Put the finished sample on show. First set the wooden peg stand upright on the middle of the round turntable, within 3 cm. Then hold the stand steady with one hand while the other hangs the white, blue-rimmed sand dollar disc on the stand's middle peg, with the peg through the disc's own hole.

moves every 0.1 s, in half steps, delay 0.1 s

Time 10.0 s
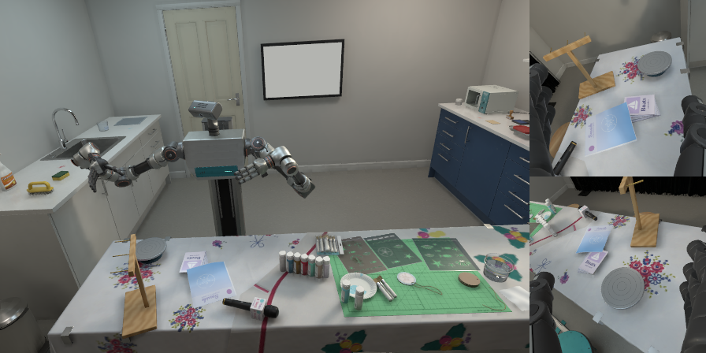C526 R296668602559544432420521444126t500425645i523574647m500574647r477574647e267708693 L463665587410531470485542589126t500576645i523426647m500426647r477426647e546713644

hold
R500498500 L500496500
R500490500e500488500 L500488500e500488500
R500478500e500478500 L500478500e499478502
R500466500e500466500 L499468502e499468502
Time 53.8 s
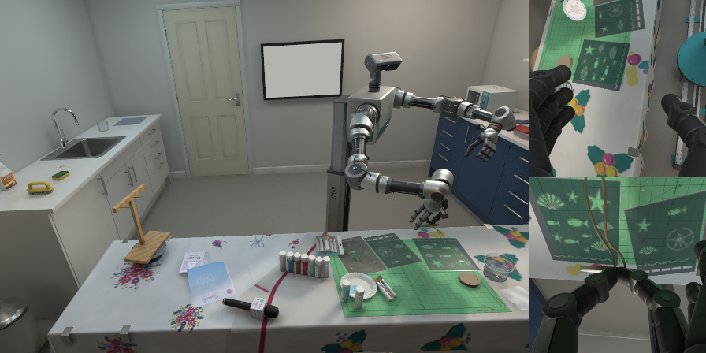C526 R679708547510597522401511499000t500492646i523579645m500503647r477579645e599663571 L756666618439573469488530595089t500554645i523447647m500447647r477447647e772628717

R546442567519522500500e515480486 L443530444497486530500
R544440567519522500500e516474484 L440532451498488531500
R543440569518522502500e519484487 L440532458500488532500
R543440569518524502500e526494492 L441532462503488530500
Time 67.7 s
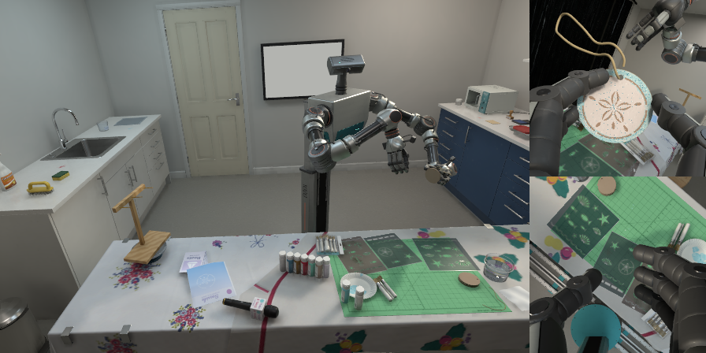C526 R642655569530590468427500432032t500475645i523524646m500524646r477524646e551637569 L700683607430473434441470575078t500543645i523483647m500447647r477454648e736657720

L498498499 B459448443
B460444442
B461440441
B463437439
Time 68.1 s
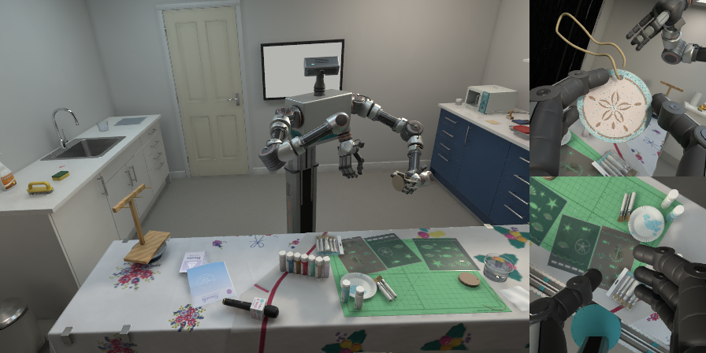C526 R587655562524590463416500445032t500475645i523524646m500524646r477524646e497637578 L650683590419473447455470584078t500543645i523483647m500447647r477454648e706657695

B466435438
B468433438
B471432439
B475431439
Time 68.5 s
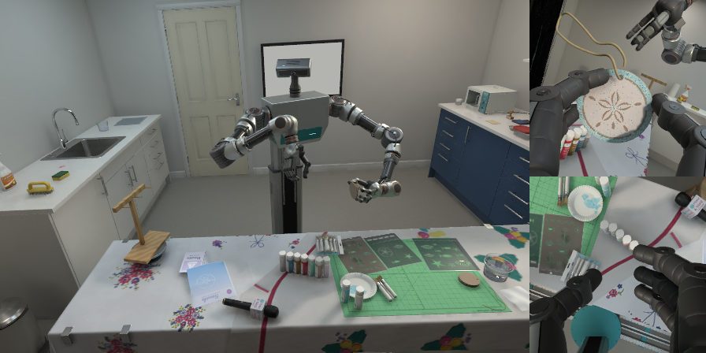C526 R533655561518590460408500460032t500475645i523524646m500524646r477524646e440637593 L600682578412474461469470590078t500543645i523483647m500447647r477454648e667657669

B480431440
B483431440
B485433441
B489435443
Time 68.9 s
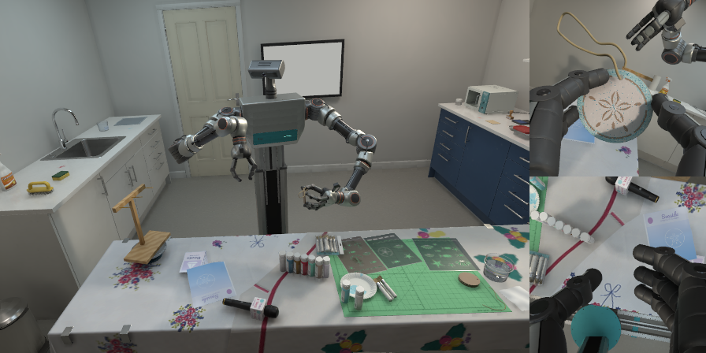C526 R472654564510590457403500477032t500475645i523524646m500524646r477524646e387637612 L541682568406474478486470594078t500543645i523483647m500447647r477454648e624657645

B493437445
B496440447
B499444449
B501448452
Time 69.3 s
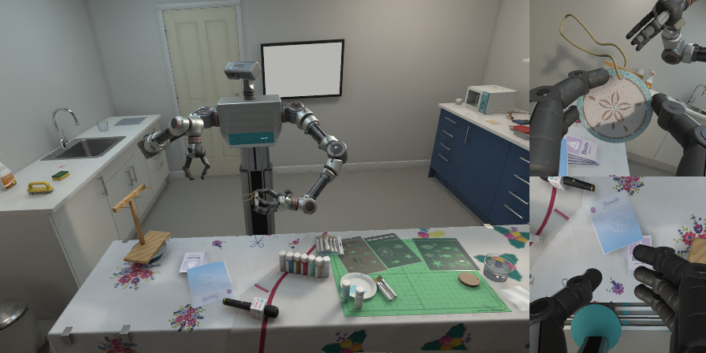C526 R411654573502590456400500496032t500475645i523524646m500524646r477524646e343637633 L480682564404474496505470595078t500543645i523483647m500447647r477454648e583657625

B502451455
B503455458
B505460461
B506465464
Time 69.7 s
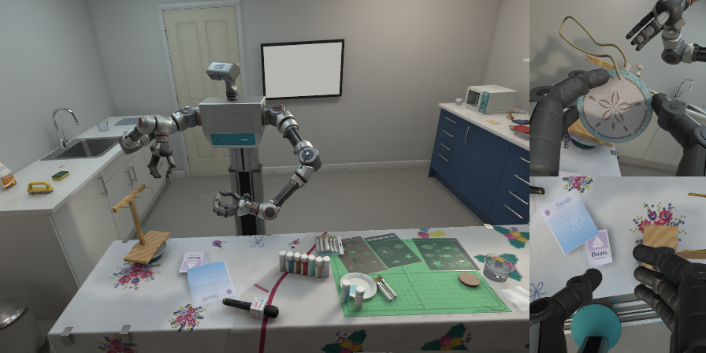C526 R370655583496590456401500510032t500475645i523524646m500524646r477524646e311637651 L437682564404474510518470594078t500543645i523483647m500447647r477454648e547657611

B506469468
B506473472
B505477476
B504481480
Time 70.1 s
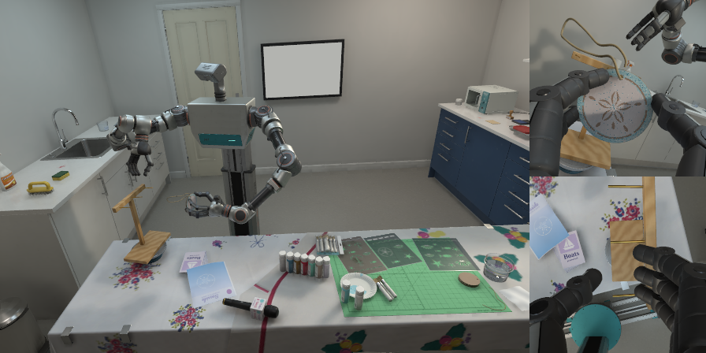C526 R346655590492590457402500519032t500475645i523524646m500524646r477524646e291637665 L410683566405474518526470592078t500543645i523483647m500447647r477454648e522657601

B504485484
B504489489
B502494493
B500498497
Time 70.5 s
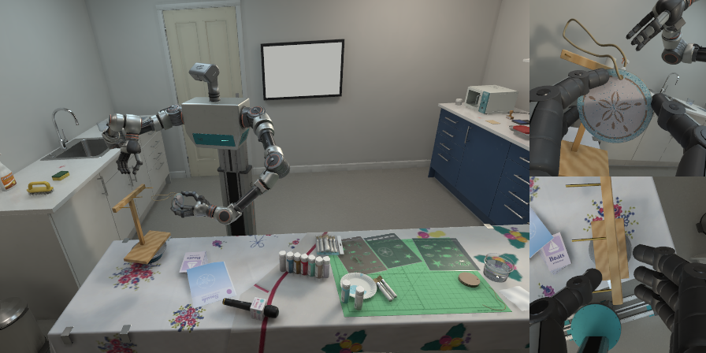C526 R329654597489590457403500525032t500475645i523524646m500524646r477524646e281637673 L393682568407474524532470590078t500543645i523483647m500447647r477454648e509657597

hold
hold
hold
hold
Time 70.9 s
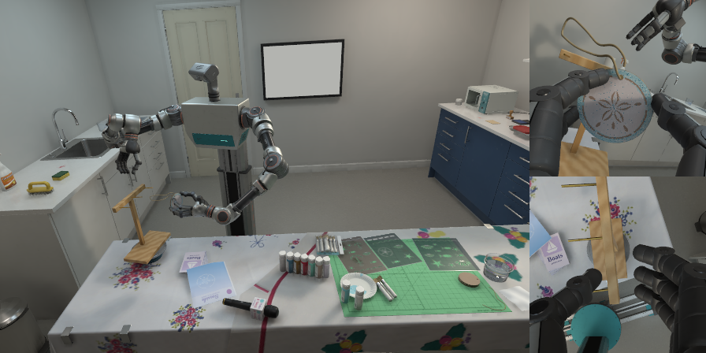C526 R329654597489590457403500526032t500475645i523524646m500524646r477524646e281637674 L392682568407474525532470590078t500543645i523483647m500447647r477454648e508657597

hold
hold
hold
hold
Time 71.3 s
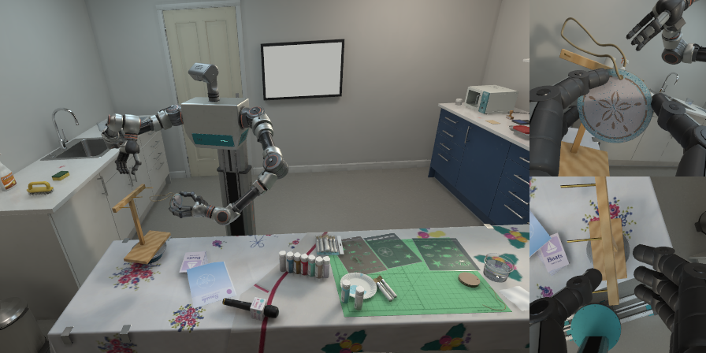C526 R329655597489590458403500526032t500475645i523524646m500524646r477524646e281637674 L392683568407474525532470590078t500543645i523483647m500447647r477454648e508657597

hold
hold
R502514494 L477502505
R505530491500498500500 L456504511500498500500
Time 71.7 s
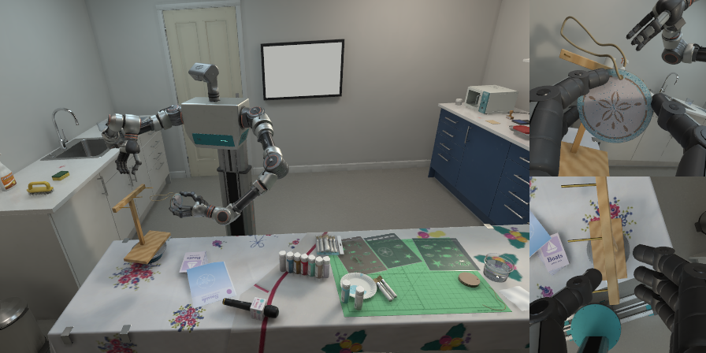C526 R329655597489590457403500526032t500475645i523524646m500524646r477524646e281637674 L392682568407474525532470590078t500543645i523483647m500447647r477454648e508657597

R504540487500496500500 L443504513
R503542484 L439504512502498501500
R505544485500498500500 L437506513502496501500
R506544483500496500500 L437506513
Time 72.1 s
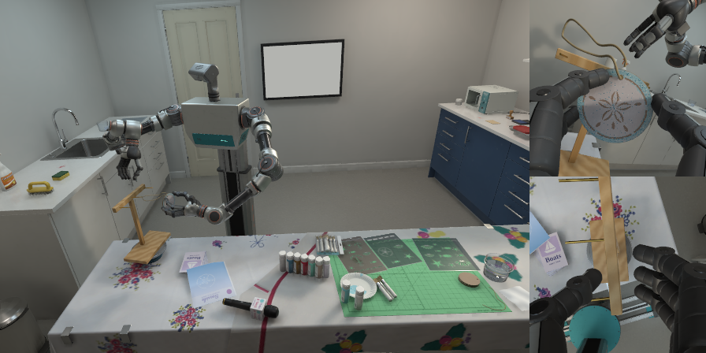C526 R330661595489590457403500524032t500475645i523524646m500524646r477524646e282641674 L382683570407473524532470590078t500543645i523483647m500447647r477454648e500660597

R504546482 L439506514
R502544482 L438506516
R497544482 L436508515501498498500
R497544482 L437508513
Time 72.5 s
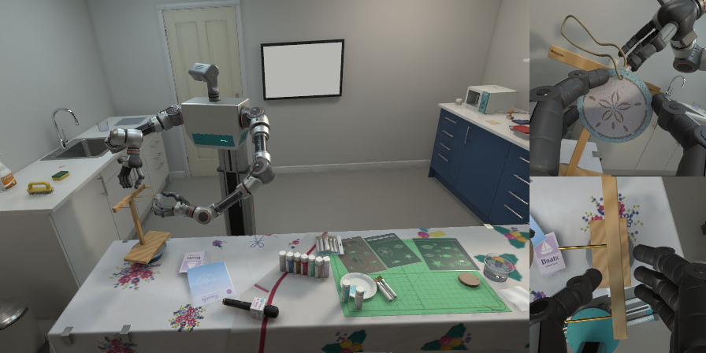C526 R331672590490590458403500522032t500475645i523524646m500524646r477524646e283645673 L367685573406473522531469590078t500543645i523483647m500447647r477454648e489664597

R497538482 L443506513
R496530486 L452504512
R499518491 L472502508
L491500503
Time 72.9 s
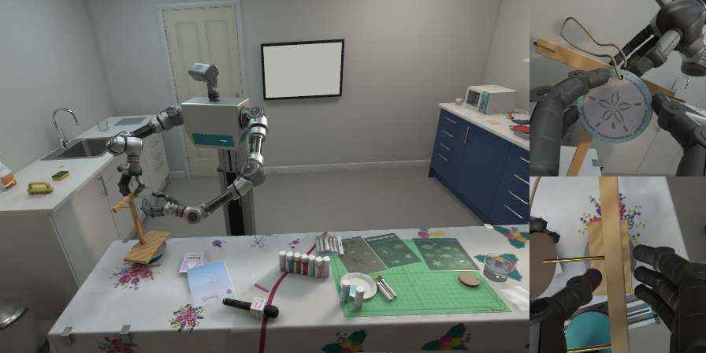C526 R330681587490590458403500522032t500475645i523524646m500524646r477524646e284648673 L354686576406473522530469590078t500543645i523483647m500447647r477454648e479667599

hold
hold
hold
hold
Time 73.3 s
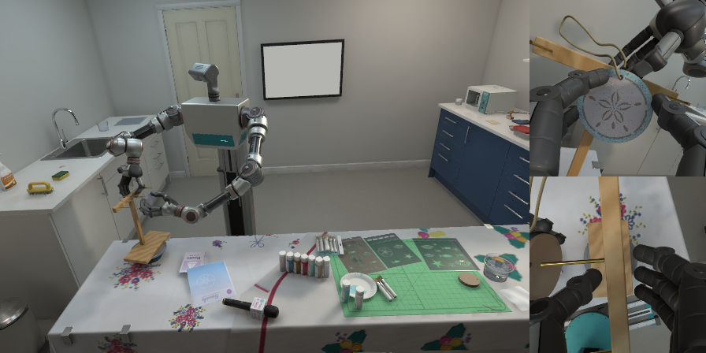C526 R330681586490590457403500522032t500475645i523524646m500524646r477524646e284649673 L353686577406473522530469590078t500543645i523483647m500447647r477454648e478667599

Rt500505500i500495500m500495500r500495500
Rt500511500i500489500m500490500r500490500
Rt500512500i500488500m500489500r500489500
Rt500503500i500499500m500499500r500499500
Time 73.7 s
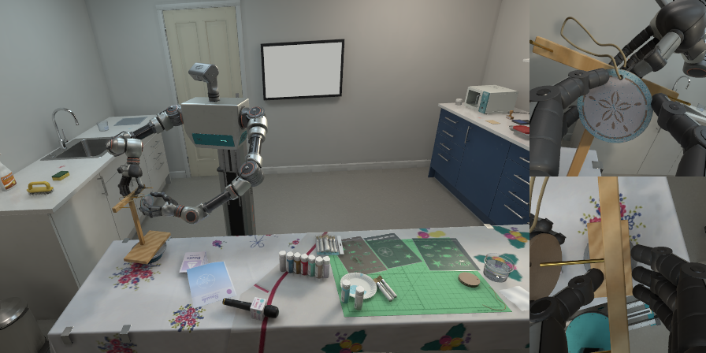C526 R330681586490590457403500522028t500477645i523522647m500522646r477522646e284649673 L353686577406473522530469590078t500543645i523483647m500447647r477454648e478667599

Rt500508496i500498498m500498498r500498498
Rt500517492i500493497m500494497r500493497
Rt500522488i500489495m500489496r500489496
Rt500520490 L500500500
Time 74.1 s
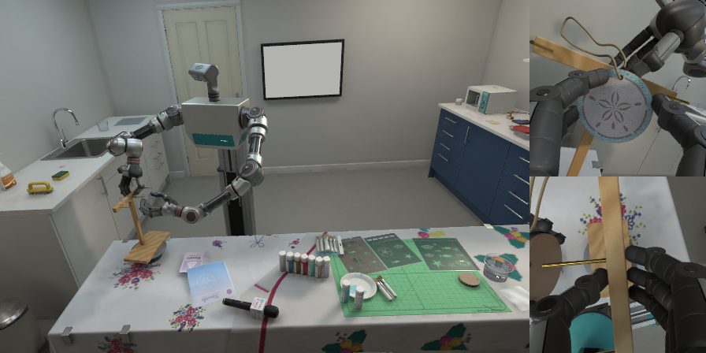C526 R330681586490590457403500522014t500484644i523515646m500516645r477516646e284649673 L353686576406473522530469590078t500543645i523483647m500447647r477454648e478667599

Rt500521490i500488496m500488496r500488496
hold
Rr500488496
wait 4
R501498503
hold
hold
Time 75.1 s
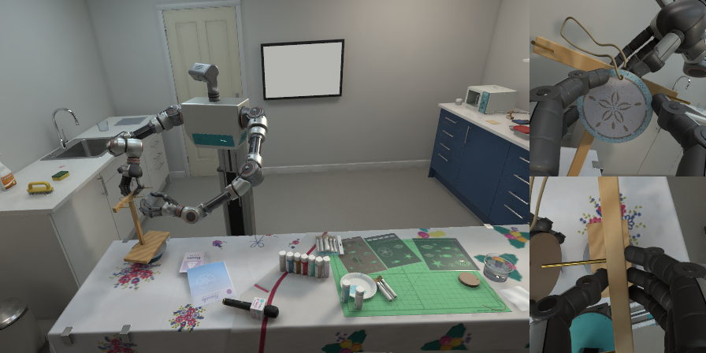C526 R330681586490590457403500522013t500485644i523514646m500515645r477515646e284649673 L353686576406473522530469590078t500543645i523483647m500447647r477454648e478667599

hold
L496500505499496502500
L493500508499494504500
L491500510
L487500506499496502500
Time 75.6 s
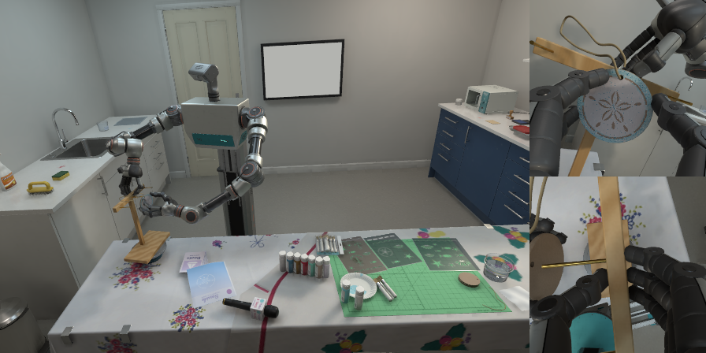C526 R330681586490590457403500522013t500485644i523514646m500515645r477515646e284649673 L352686577406472520528470591078t500543645i523483647m500447647r477454648e478668600

L488502505
L488502505
hold
L497500501
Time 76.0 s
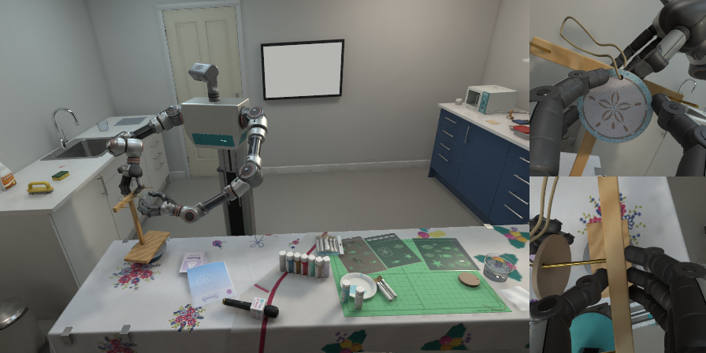C526 R330681586490590457403500522013t500485644i523514646m500515645r477515646e284649673 L350687578406472518526470592078t500543645i523483647m500447647r477454648e476670601

hold
hold
hold
L497500501
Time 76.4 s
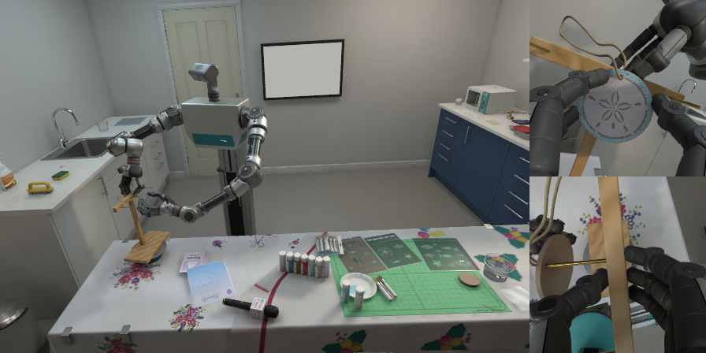C526 R330681586490590457403500522013t500485644i523514646m500515645r477515646e284649673 L349687578406472518526470592078t500543645i523483647m500447647r477454648e476670601

hold
L497500503
L495500503
hold
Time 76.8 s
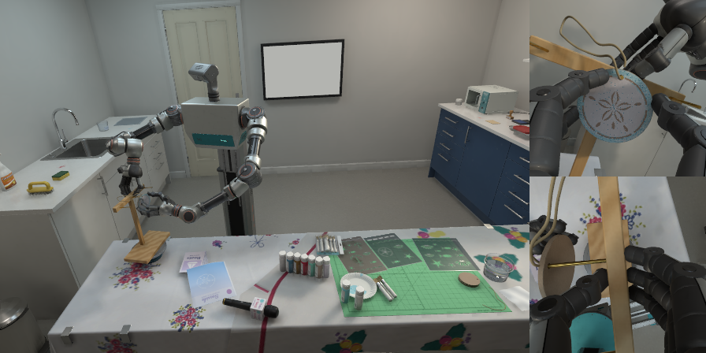C526 R330681586490590457403500522012t500485644i523514646m500515645r477515646e284649673 L349687579406472518526470592078t500543645i523483647m500447647r477454648e475670601

L496500501t500505501i500502500
L495500503t500508501
L495500503t500510500i500503499
L493500502
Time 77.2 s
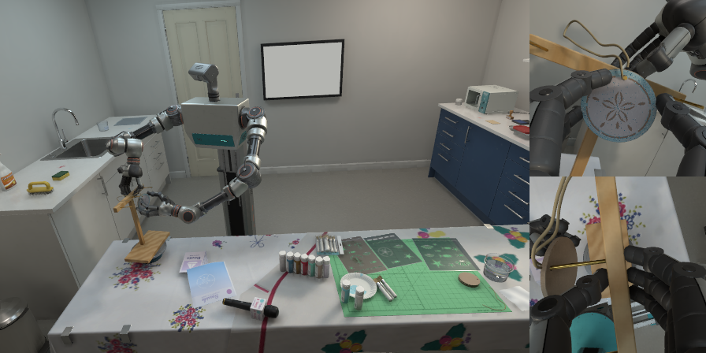C526 R330681587490590458403500522012t500485644i523514646m500515646r477516646e284649673 L348687579406472518526470592083t500548645i523485646m500447647r477458648e475670601

Rr500486495 L492498504t500500499i500498501
Lt500492499i500494502
L494498506
R503498499 L490498505
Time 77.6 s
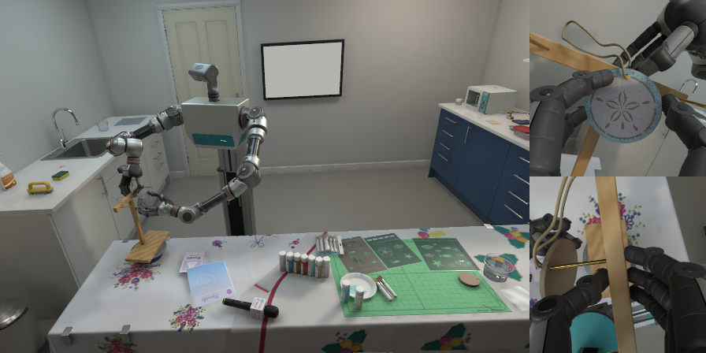C526 R330681587490590458403500522012t500485644i523514646m500515646r477516646e284649674 L347687578406472518526470592087t500552644i523486646m500447647r477462648e474670602

L488498505t500490501i500496502
Rt500519491i500487495 L487500506t500486501i500496502e489492496
L487500508t500484501e488492498
L485502508t500483501i500498502e487496500
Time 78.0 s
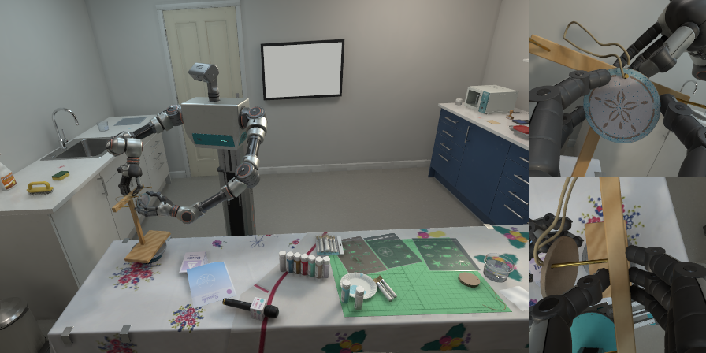C526 R329681587489590458403499523012t500486644i523516646m500516646r477516646e284649674 L346687579406471517526470592084t500549645i523483646m500447647r477461648e472670601

L483502507t500482500i500500501e485500501
Ri500485494m500486495 L481504507t500482499r500514498
L479504508
hold
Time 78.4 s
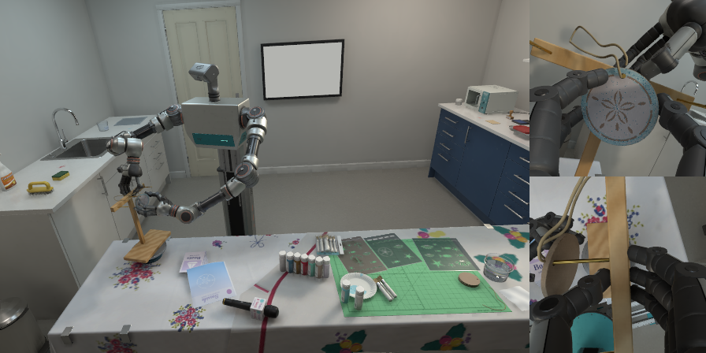C526 R329681587489590458403499523012t500487643i523517647m500517646r477516646e284649674 L345687579406470517526471592080t500545646i523482646m500447647r477459648e471670602

Rt500517492i500482493r500487495 L484506510
hold
hold
hold
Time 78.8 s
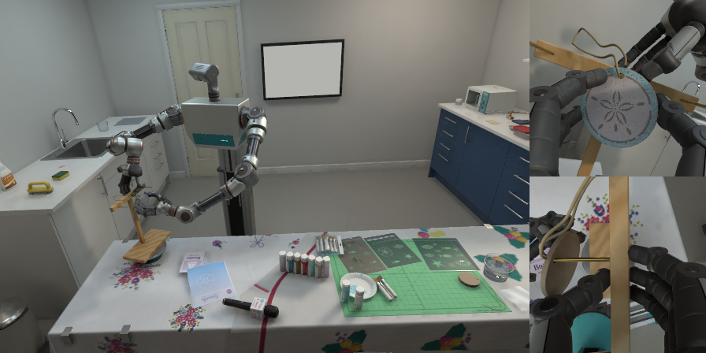C526 R329681587489590458403499524012t500486644i523518647m500517646r477515646e284648674 L345687579406471516525471592078t500543645i523481646m500447647r477458648e471670602

hold
hold
hold
hold
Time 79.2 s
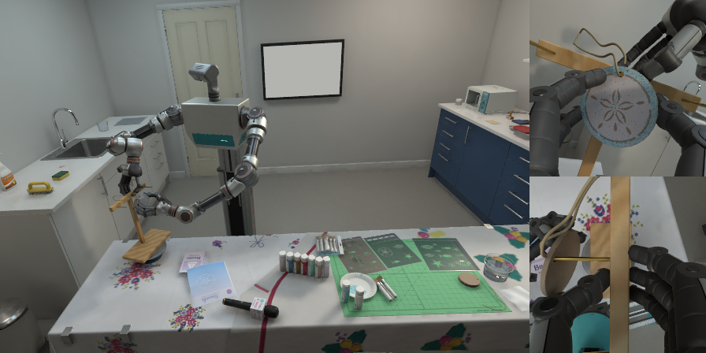C526 R329681587489590458403499524013t500486644i523518647m500516646r477515645e284648674 L345687579406471516525471592076t500541645i523480646m500447647r477458648e471670602

hold
hold
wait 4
L493502508
L495502509499502497500
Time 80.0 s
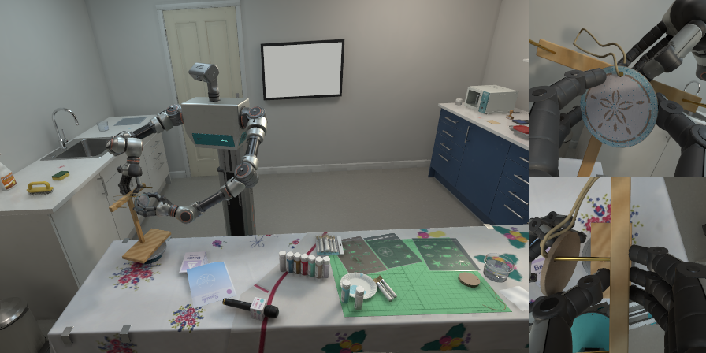C526 R329681587489590458403499524013t500486644i523518647m500516646r477515645e284648674 L345687579406471516525471592076t500540645i523480646m500447647r477458648e471671602

L498502508498498499500
L501502509498494499500
L502502507497490501500
L502502507497486501500
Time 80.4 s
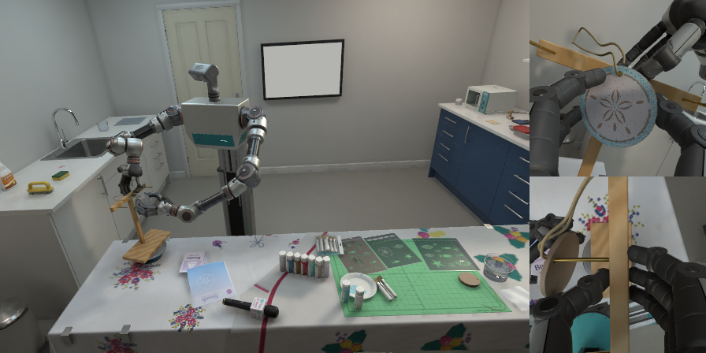C526 R330681587489590458403500523012t500486644i523517646m500516646r477515645e284649674 L346687579405471512521471594075t500540645i523480647m500447647r477458648e474672603

L500500506497486501500t500512499
L501500504497484501500t500519498
L498500506497484503500t500520498
L496498505495484503500t500517497i499499501r501510499
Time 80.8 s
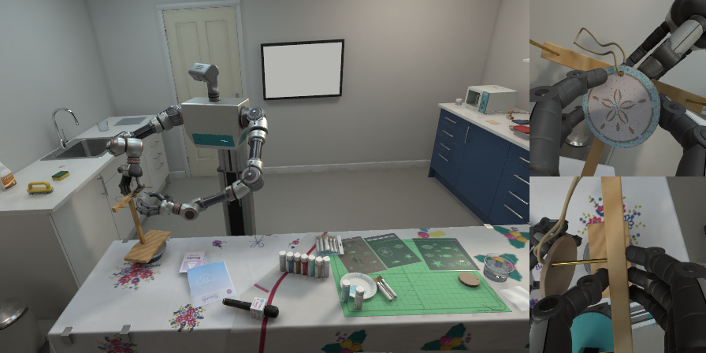C526 R330681587490590458403500523012t500485644i523515646m500515646r477515646e284649673 L346688579405470501509473596082t500547645i523482647m500447647r477463648e478679607

L496496505497486503500t500501500i499499501r501505499
L498496506497490501500t500492501i498500501r502505499
hold
hold
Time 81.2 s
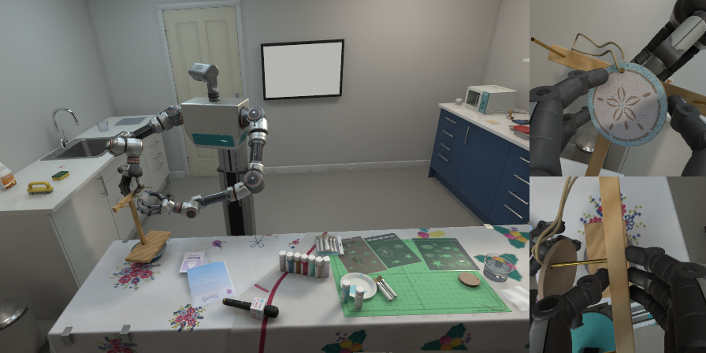C526 R330681587490590457403500522012t500485644i523515646m500515646r477515646e284649673 L346688580405468492501475597093t500558643i523482647m500447647r477467647e479686613

hold
hold
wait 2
Lt500498500r500503499
L501498503t500499500r500501500
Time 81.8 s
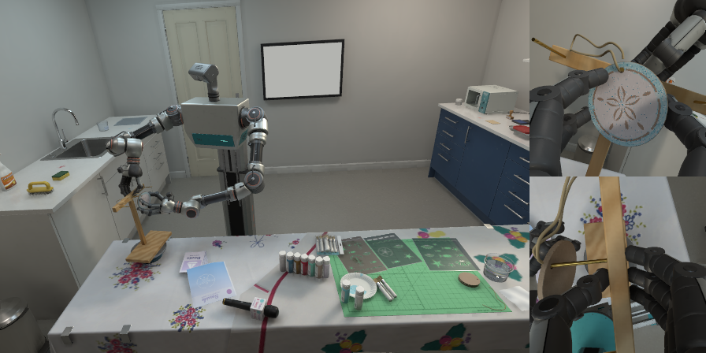C526 R330681586490590457403500522012t500485644i523515646m500515646r477515646e284649674 L346688580405469491499476597085t500550644i523482648m500447647r477467647e479686614

L508498502500502500500t500501500i500499500m500499500r500499500
L512500502502506501500t500503500i500498500m500498500r500499500
L513500500502506501500t500504500i500497500m500497500r500498500
L513500500503506499500t500504500i500496500m500496500r500498500
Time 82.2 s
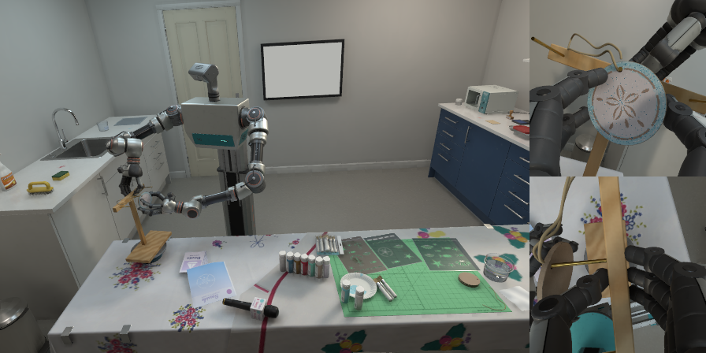C526 R330681586490590457403500522012t500485644i523515646m500515646r477515646e284649673 L348688580405468493502475597087t500550644i523481648m500446647r477465647e481686613

L515502500503508499500t500507500i500490499m500492500r500490500
Ri500486494 L515502499503508499500t500512500i500482499m500488500r500477499
L516500497504512499500t500512501i500479500m500489500r500478499
L516494495507518498500t500507500i500475499r500487499
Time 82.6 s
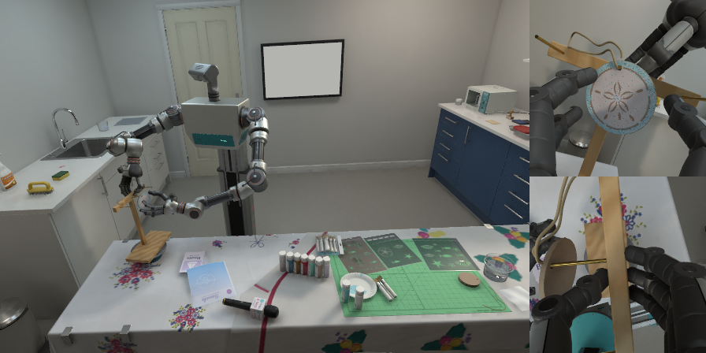C526 R330681586490590457403500522012t500485644i523515646m500515646r477515646e284649673 L351688580405469498507472596105t500559645i523468647m500436647r477451647e483682610

L512488489507520498500t500501500i500478499m500499500
L504484489505520497500t500496500m500502500
L497484491505518497500t500496500m500504500
L496486492505514497500t500497500m500504500
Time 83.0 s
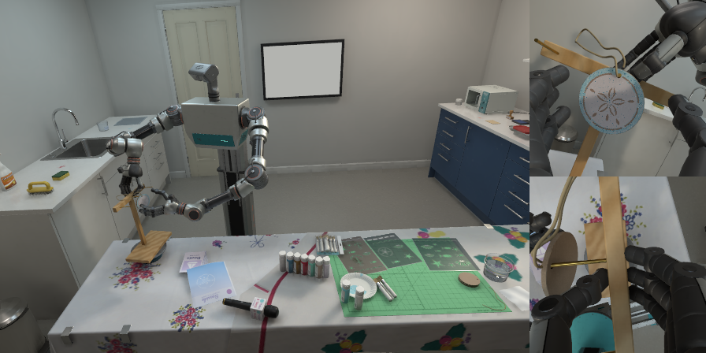C526 R330681586490590457403500522012t500485644i523515646m500515646r477515646e284649673 L353685578405471510520468592110t500561645i523444647m500433647r477443646e483673603

L496486492504512499500i500499500m500504500
L499486491504512499500m500504499
L498488493504512499500m500505499
L496488492503512499500m500505500
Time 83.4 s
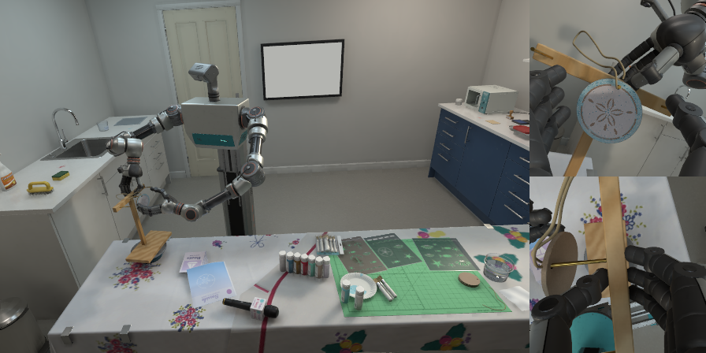C526 R330681586490590457403500522012t500485644i523515646m500515646r477515646e284649673 L352683577406471517528465589103t500559645i523443647m500438647r477443646e479667599

L496488492503510499500m500503500
L498490493505510497500
hold
L499498497500502500500
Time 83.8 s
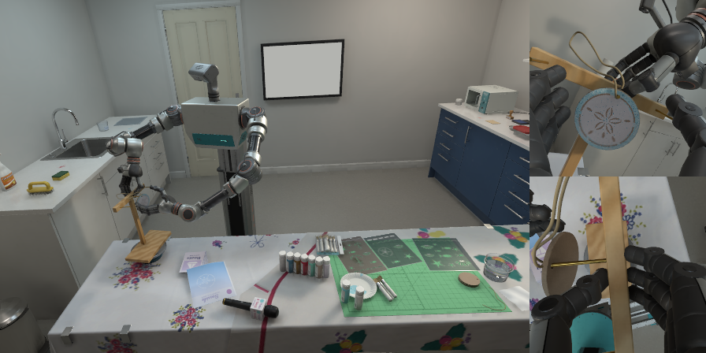C526 R330681587490590457403500522012t500485644i523515646m500515646r477515646e284649673 L352680575407471524534461586099t500559645i523443647m500443647r477443646e476663597

hold
hold
hold
Lt500490501m500511501
